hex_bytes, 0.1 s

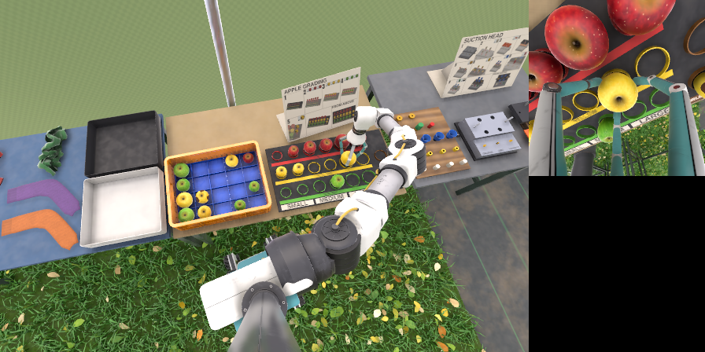R 426 1198 559, 4 98 -21, 65 -18 -74, 68, tips 0 -38 198, 35 21 199, -36 21 199. Base. Camera 1252, -1 93 36, 100 1 0

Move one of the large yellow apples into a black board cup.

8048028017FF80B801B23800800800800800800800800800800800800
